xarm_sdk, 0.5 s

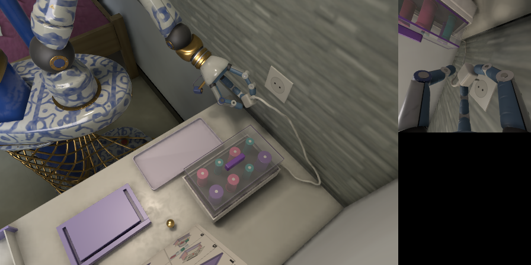R 581 -172 173, 66 -63 -40, 72 68 11, 42, tips 0 -28 146, 26 14 146, -26 14 147. Base. Camera 397 -617 749, 6 52 -85, 99 -13 0
arm.set_servo_cartesian([581.1, -172.3, 173.4, 164.0, 65.6, 118.9])
arm.set_gripper_position(251)
arm.move_thumb(0.0, -28.4, 146.5)
arm.move_index(25.8, 14.0, 146.5)
arm.move_middle(-25.7, 13.8, 146.8)
base.move(0.0, 0.0, 0.0)

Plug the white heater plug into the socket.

arm.set_servo_cartesian([608.7, -180.9, 187.7, 155.3, 88.8, 110.4])
arm.set_gripper_position(165)
arm.move_thumb(0.0, -28.6, 146.4)
arm.move_index(15.9, 13.0, 144.4)
arm.move_middle(-15.7, 13.8, 143.8)
